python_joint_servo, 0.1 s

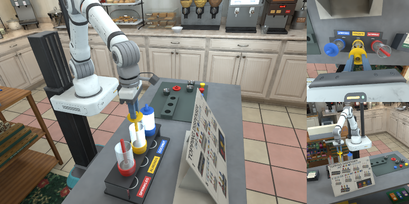R joints 34 26 92 1 62 -41, 521 -309 278, 0 1 -100, 11 -99 -1, 23. Torso joints 546. Base. Camera 799 -819 690, -31 78 -54, 94 33 -6
arm.servo_j([0.593, 0.454, 1.597, 0.010, 1.091, -0.709])
arm.gripper.move(0.023)
torso.move(0.546)
base.move(0.000, 0.000, 0.000)

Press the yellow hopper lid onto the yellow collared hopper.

arm.servo_j([0.594, 0.461, 1.615, 0.008, 1.067, -0.710])
arm.gripper.move(0.011)
